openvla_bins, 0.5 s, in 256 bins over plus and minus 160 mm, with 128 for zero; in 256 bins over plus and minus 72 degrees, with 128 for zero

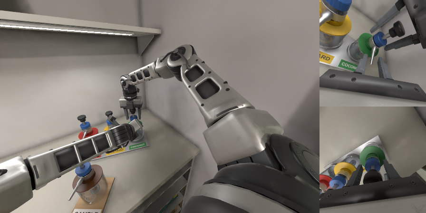R -150 61 610, 0 88 48, 100 -2 3, 59. L -129 113 568, 5 7 100, 79 -62 0, 30. Base. Head -48 29. Camera 1369, 0 -88 -48

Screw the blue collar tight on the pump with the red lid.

128 114 120 128 128 128 137 126 126 113 128 128 128 70 128 128 128 128 128
